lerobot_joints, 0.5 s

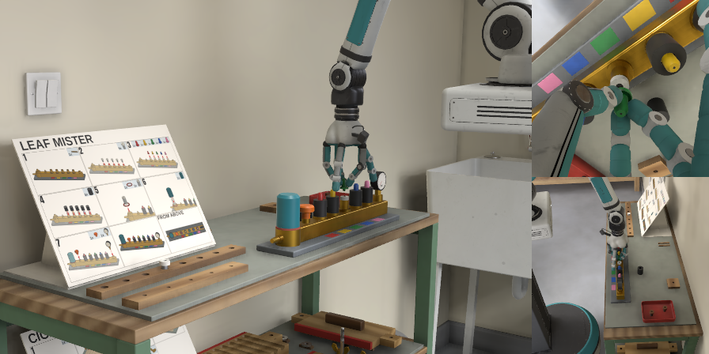R joints 17 36 123 0 21 -6, 466 -123 134, 0 0 -100, 98 -19 0, 7, tips 0 -11 146, 91 -30 144, 8 10 146, -7 10 147, -90 -29 145. Torso joints 859. Camera -163 1670 441, 42 -89 -16, -90 -43 1
{"j1.pos": 16.9, "j2.pos": 36.0, "j3.pos": 122.6, "j4.pos": 0.0, "j5.pos": 21.2, "j6.pos": -6.1, "grip.pos": 5, "thumb_x.pos": 0.0, "thumb_y.pos": -10.7, "thumb_z.pos": 146.2, "index_x.pos": 91.1, "index_y.pos": -29.7, "index_z.pos": 144.3, "middle_x.pos": 7.6, "middle_y.pos": 10.0, "middle_z.pos": 145.6, "ring_x.pos": -6.9, "ring_y.pos": 9.7, "ring_z.pos": 146.5, "little_x.pos": -89.8, "little_y.pos": -29.0, "little_z.pos": 144.8, "t1.pos": 859.2}

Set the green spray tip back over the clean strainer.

{"j1.pos": 17.1, "j2.pos": 37.0, "j3.pos": 122.2, "j4.pos": 0.0, "j5.pos": 20.7, "j6.pos": -6.2, "grip.pos": 0, "thumb_x.pos": 0.0, "thumb_y.pos": 0.7, "thumb_z.pos": 139.0, "index_x.pos": 88.9, "index_y.pos": -28.8, "index_z.pos": 145.5, "middle_x.pos": 1.8, "middle_y.pos": 2.9, "middle_z.pos": 140.6, "ring_x.pos": -0.1, "ring_y.pos": -0.4, "ring_z.pos": 139.6, "little_x.pos": -89.8, "little_y.pos": -28.9, "little_z.pos": 144.7, "t1.pos": 859.2}
